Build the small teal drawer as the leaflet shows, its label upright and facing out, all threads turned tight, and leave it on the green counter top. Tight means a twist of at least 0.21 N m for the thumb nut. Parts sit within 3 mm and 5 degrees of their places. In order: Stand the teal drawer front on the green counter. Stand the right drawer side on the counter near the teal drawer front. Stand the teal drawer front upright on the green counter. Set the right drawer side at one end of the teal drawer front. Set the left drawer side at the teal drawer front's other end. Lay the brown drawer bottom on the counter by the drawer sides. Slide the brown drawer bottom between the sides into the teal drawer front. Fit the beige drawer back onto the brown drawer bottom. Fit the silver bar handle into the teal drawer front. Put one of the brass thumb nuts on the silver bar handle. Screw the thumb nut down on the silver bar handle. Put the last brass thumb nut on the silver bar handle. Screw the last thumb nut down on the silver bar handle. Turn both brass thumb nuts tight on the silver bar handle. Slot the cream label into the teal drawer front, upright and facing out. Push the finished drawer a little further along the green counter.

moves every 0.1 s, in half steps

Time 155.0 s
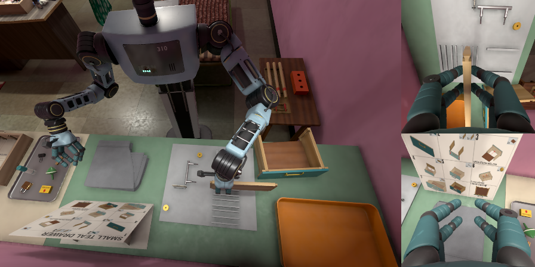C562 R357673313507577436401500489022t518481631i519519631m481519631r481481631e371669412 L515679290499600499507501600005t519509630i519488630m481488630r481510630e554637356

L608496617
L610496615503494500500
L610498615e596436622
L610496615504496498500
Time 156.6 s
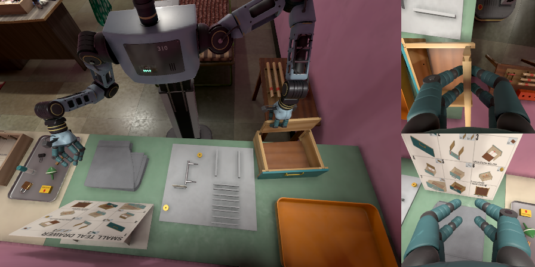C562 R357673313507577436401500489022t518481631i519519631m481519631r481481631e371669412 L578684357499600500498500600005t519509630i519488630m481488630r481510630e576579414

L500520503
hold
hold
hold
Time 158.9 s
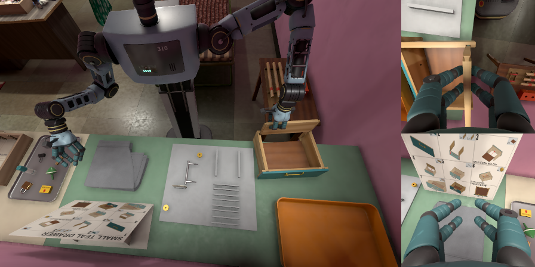C562 R357673313507577436401500489022t518481631i519519631m481519631r481481631e371669412 L579689357501600499499501600005t519509630i519488630m481488630r481510630e576581413

hold
L500504503501500498500
L499506502
L499510502
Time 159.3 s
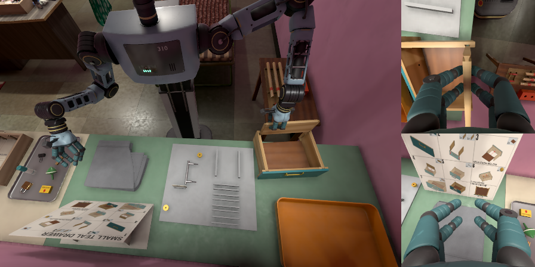C562 R357673313507577436401500489022t518481631i519519631m481519631r481481631e371669412 L579690357501600500499500600005t519509630i519488630m481488630r481510630e577581413

L499514502
L499522502
L497538503
L497554503
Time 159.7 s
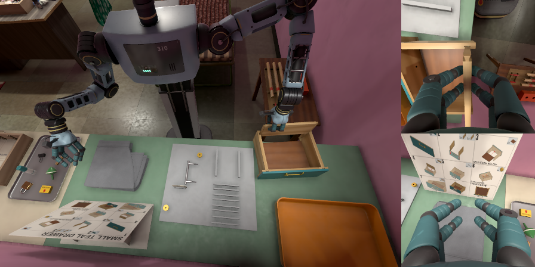C562 R357673313507577436401500489022t518481631i519519631m481519631r481481631e371669412 L579693357501600500499500600005t519509630i519488630m481488630r481510630e578584411

L499566502
L499570502
L499572502t500478488i500536474
L499572502
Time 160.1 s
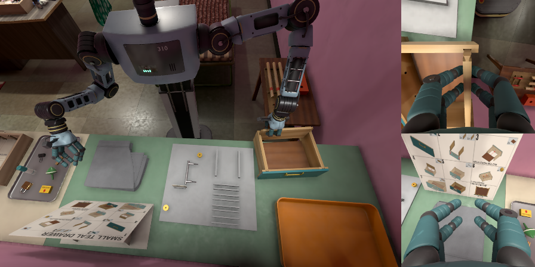C562 R357673313507577436401500489022t518481631i519519631m481519631r481481631e371669412 L579707357501600500499500600005t519509630i519488630m481488630r481510630e581592407

L499562502
L497550503
L497530503
hold
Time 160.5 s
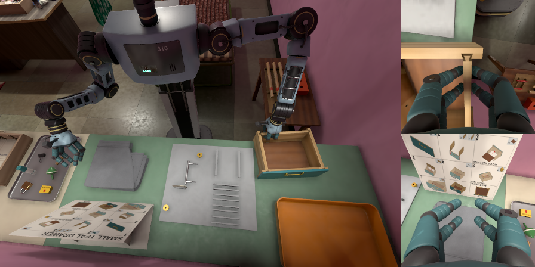C562 R357673313507577436401500489022t518481631i519519631m481519631r481481631e371669412 L579715357501600500499500600005t519509630i519488630m481489630r481510630e582599404

hold
hold
hold
R523508491497498500500t500494499i500506500m500506500r500494500 L500504503t500483492i500529483m500529483r500472483
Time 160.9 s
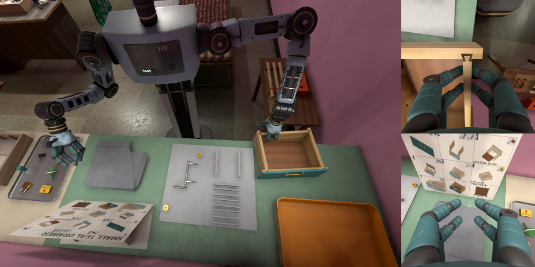C562 R357673313507577436401500489023t518480631i519519631m481520631r481481631e371669412 L579715357501600500499500600005t519509630i519488630m481488630r481510630e582599404

R551518480494494498500t500489499i500511500m500511500r500488500 Lt500494498i500511496m500511496r500490496
R585530464490490497500t500490500 Lt500501500i500499500m500499500r500501500
R609540453485488496500r500493500 Lt500503500i500497500m500497500r500503500
R626544446483488496500i500503500 Lt500505500i500495500m500495500r500505500
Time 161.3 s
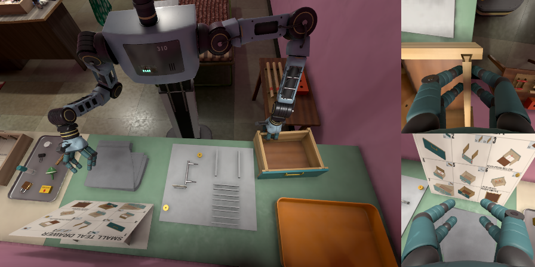C562 R371678307512573432401501484044t518470631i519529631m481530631r481470631e376671412 L579715358501600500499500600011t519512630i519485630m481485631r481513631e582599404

R634546443483486496500 L499496502t500519500i500483500m500483500r500519500
R634548443481486495500 L499474502t500529501i500471500m500471500r500529500
R633548442482484493500 L497446500499500502500t500535500i500464500m500464500r500536500
R631548443482484493500 L497424500t500536500i500465501m500462500r500538500
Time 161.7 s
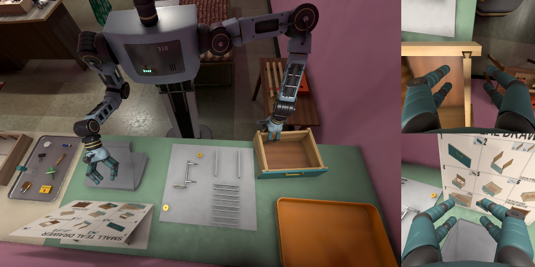C562 R391685298518567428403501477044t518470631i519530631m481530631r481470631e386673410 L579712357501600500499500600063t519540632i519460631m481461632r481538632e582597405

R633548444484484494500 L492412501t500524500i500475500r500527500
R634550443483486496500 L464420490t500514499i500485499r500517499
R634550443481486495500 L428436476502502501500i500493499
R634550443481484495500 L390462463502504501500
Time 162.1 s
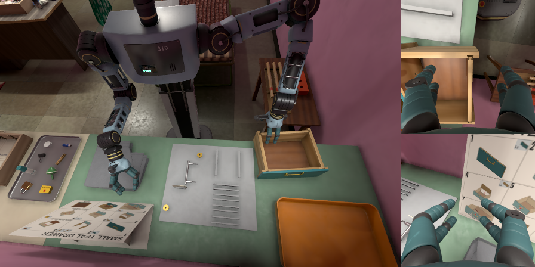C562 R416694287527558423405501468044t518470631i519530631m481530631r481470631e395675405 L573698355501600500499500600112t519565631i519435631m481434631r481566631e580588408

R634550443482484493500 L367482453t500501500
R630552442484484494500 L353496448500504500500
R623556444484486494500 L349502447500504500500
R601570451487490497500 L348504445499504502500
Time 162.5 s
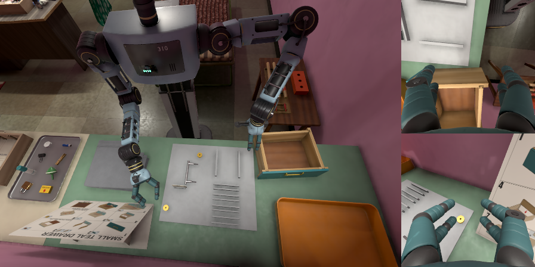C562 R435702278534551421408500461044t518470631i519530631m481530631r481470631e403674397 L552697347501600500502500600112t519566631i519434631m481434631r481566631e582599403

R574584458491492498500 L348504445499504502500
R543588468 L348502445499504502500e473650423
R521582475498498499500 L346502447499504502500e454646412
R504558485 L346502447500506500500
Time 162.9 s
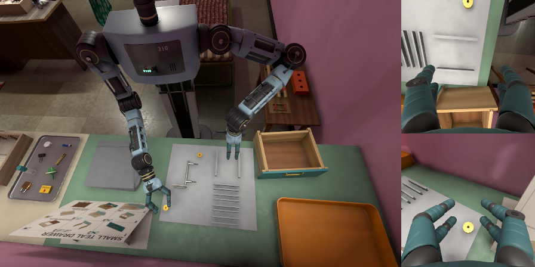C562 R446717271537547420409500458044t518470631i519530631m481530631r481470631e405673388 L525698337500600501504499600112t519566631i519434631m481434631r481566631e579624391

L346502447
L346502447497506500500
L346502447
L347502450499504502500
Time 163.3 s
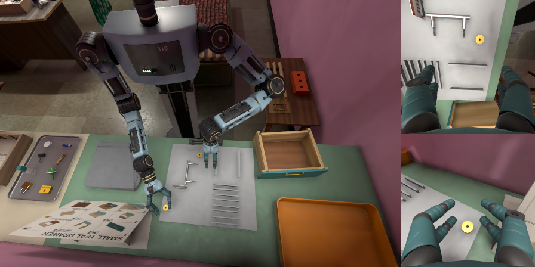C562 R446719271537547420409500458044t518470631i519530631m481530631r481470631e404673386 L500699327501600500507500600112t519566631i519434631m481434631r481566631e564643374

L348502448499504502500
L349508449499506502500
L357518453
L387546463
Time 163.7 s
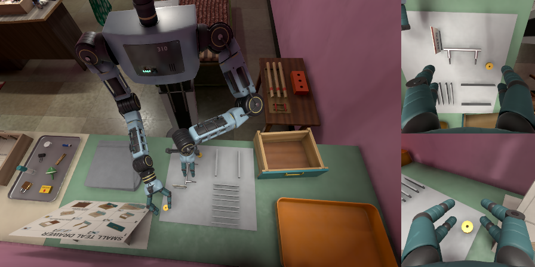C562 R446719271537547420409500458044t518470631i519530631m481530631r481470631e404673386 L476701318501600501509499600112t519566631i519434631m481434631r481566631e543651359

L424574475499502502500e426516477
L459590489
L484588497
L497562500
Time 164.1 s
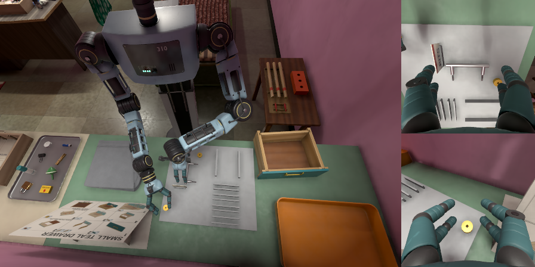C562 R446719271537547420409500458044t518470631i519530631m481530631r481470631e404673386 L468715316501600501510499600112t519566631i519434631m481434631r481566631e532654357

L503536503
hold
hold
L500500503
hold
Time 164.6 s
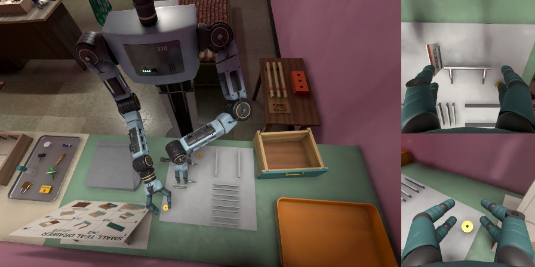C562 R446719271537547420409500458044t518470631i519530631m481530631r481470631e404673386 L469717316500600500510500600112t519566631i519434631m481434631r481566631e532655358

hold
Lt500494500i500500499
hold
Lt500493500
Li500502500
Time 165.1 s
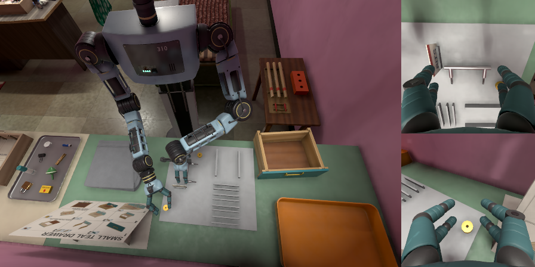C562 R446719271537547420409500458044t518470631i519530631m481530631r481470631e404673386 L469717316500600500510500600108t519559631i519434630m481434631r481566631e532655358

Li500504500
hold
Li500504501
Li500505501
hold
Li500503500
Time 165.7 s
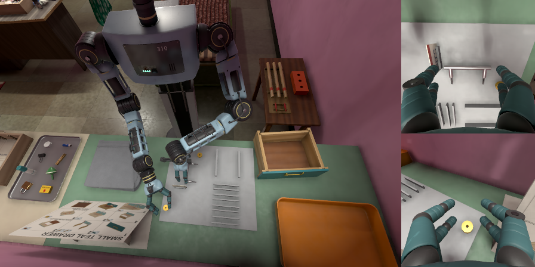C562 R446719271537547420409500458044t518470631i519530631m481530631r481470631e404673386 L469717316500600500510500600101t519557631i519440631m481434631r481566631e532655358

hold
hold
L502518501
L502538501
L503556503
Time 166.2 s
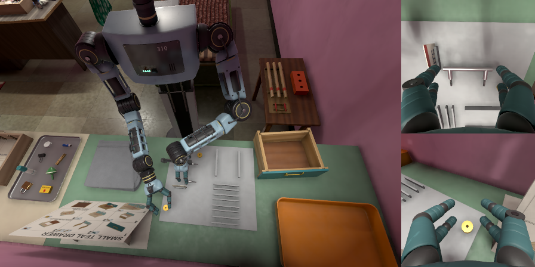C562 R446719271537547420409500458044t518470631i519530631m481530631r481470631e404673386 L469721316500600501510499600099t519557631i519442631m481434631r481566631e532656358

L503560503
L502554501
L502544501
L500538503
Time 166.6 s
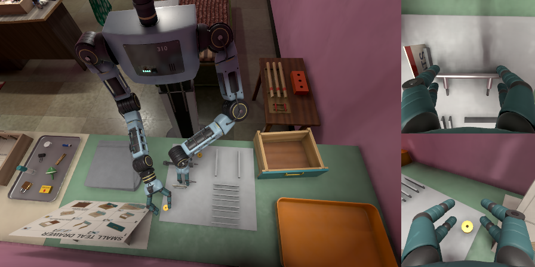C562 R446719271537547420409500458044t518470631i519530631m481530631r481470631e404673386 L469730316500600501510499600099t519557631i519442631m481434631r481566631e529658360

L500532503
hold
L502510501
hold
hold
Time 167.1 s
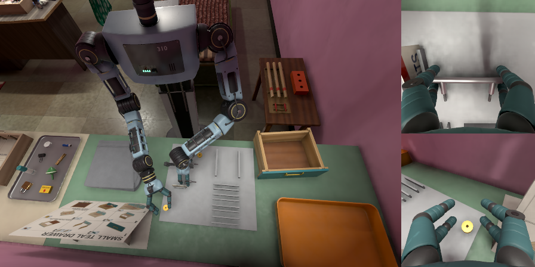C562 R446719271537547420409500458044t518470631i519530631m481530631r481470631e404673386 L469733316500600500510500600099t519557631i519442631m481434631r481566631e528658360

Li500501500
hold
Lm500505500r500495500
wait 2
Lm500505500r500495500
Lm500505500r500495500
Li500501500m500501500r500499500
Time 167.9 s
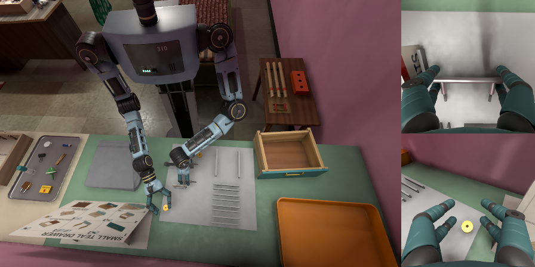C562 R446719271537547420409500458044t518470631i519530631m481530631r481470631e404673386 L469733316500600500510500600099t519558631i519443631m481439631r481561631e528659360

Lt500490501i500515502m500514503r500486503
Lt500482502i500528502m500527504r500473504
Lt500482502i500528502m500528504r500472504
L500504503t500493501i500516501m500520503r500481503
